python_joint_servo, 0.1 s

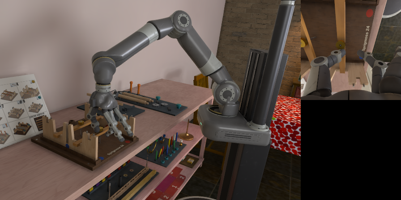R joints 5 38 39 93 -46 69 -130, 601 224 99, 0 0 -100, -89 45 0, 34, tips 0 -28 175, 30 125 157, 0 29 178, -30 125 157. Torso joints 719. Base. Camera 375 1137 543, 4 -95 -30, -99 -6 9
arm.servo_j([0.093, 0.670, 0.682, 1.617, -0.811, 1.209, -2.270])
arm.gripper.move(0.034)
arm.move_thumb(0.000, -0.028, 0.175)
arm.move_index(0.030, 0.125, 0.157)
arm.move_middle(0.000, 0.029, 0.178)
arm.move_ring(-0.030, 0.125, 0.157)
torso.move(0.719)
base.move(0.000, 0.000, 0.000)

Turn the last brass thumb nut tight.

arm.servo_j([0.138, 0.664, 0.681, 1.625, -0.805, 1.199, -2.311])
arm.gripper.move(0.039)
arm.move_thumb(0.000, -0.033, 0.176)
arm.move_index(0.030, 0.124, 0.157)
arm.move_ring(-0.030, 0.124, 0.157)
